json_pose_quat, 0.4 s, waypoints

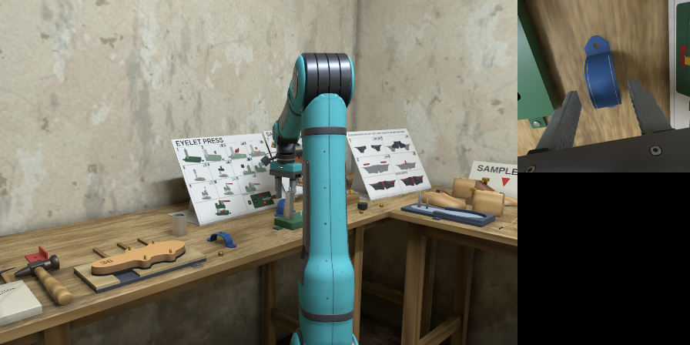R 388 -524 62, 0 0 -100, 96 -29 0, 50. Camera -189 782 386, 46 -87 -17, -89 -46 0
{"arm": {"position": [0.388, -0.524, 0.062], "rotation": [0.002, -0.804, -0.595, 0.001], "gripper": 0.050}}

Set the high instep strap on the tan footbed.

{"arm": {"position": [0.389, -0.523, 0.051], "rotation": [0.000, -0.804, -0.595, 0.001]}}
